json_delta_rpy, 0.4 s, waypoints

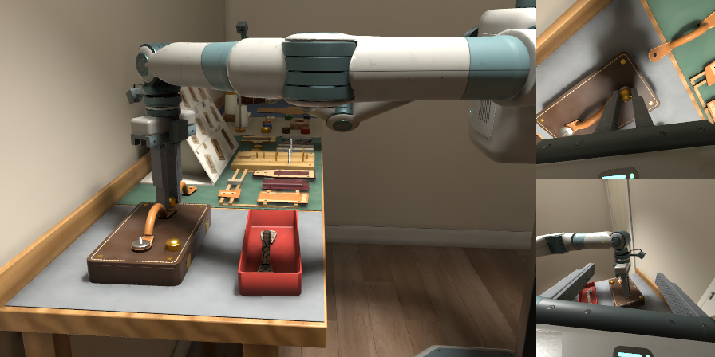R 711 -16 283, 24 97 -7, 93 -25 -26, 128. L 754 223 64, 0 0 -100, -42 -91 0, 23. Base. Camera 456 1162 398, 11 -95 -29, -99 -11 0

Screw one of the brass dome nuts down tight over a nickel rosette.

{"right": {"position": {"x": 0.3, "y": -0.2, "z": -0.2}}, "left": {"position": {"x": 0.7, "y": 0.4, "z": 0.3}, "rotation": {"roll": 0.0, "pitch": 0.1, "yaw": 47.4}, "grip": 0.30}, "base": {"forward": 0.8, "left": 0.0, "turn_left": 0.0}}
